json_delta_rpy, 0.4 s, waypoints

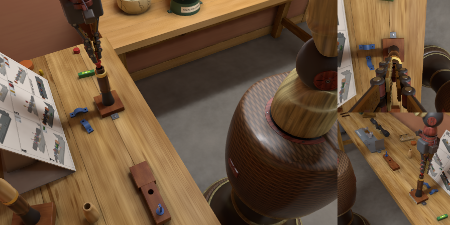R 516 -346 1083, -1 0 -100, -99 -16 1, 4. Camera 521 362 1632, -19 -60 -77, -95 32 -1

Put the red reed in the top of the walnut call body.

{"arm": {"position": {"x": -0.4, "y": 0.9, "z": -8.2}, "grip": 0.01}}
